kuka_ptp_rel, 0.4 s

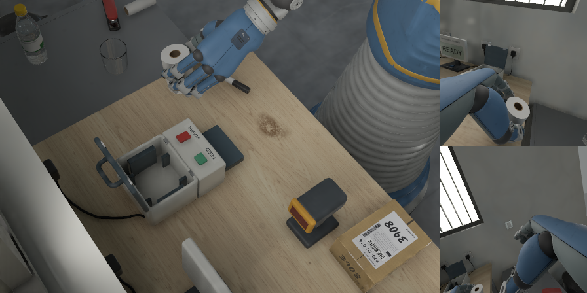R joints 138 45 36 113 79 -8 -90, 695 -76 424, 2 82 -58, 96 14 24, 154, tips 26 -17 196, 37 167 199, 7 168 200, -22 168 194. L joints 125 -9 3 123 48 55 53, 689 339 96, 67 -7 -74, -20 -98 -8, 64, tips 27 -27 198, 36 -117 199, 7 -118 200, -22 -110 194. Torso joints 366. Camera 523 1164 1157, 2 -50 -87, -99 -15 6

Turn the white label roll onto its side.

R: PTP_REL {A1 0.11, A2 -0.19, A3 -0.13, A4 -0.09, A5 -0.07, A6 -0.12, A7 0.24}
L: PTP_REL {A1 2.27, A2 -0.51, A3 0.14, A4 -5.06, A5 15.61, A6 -7.31, A7 -29.53}
L: GRIP(49.5)
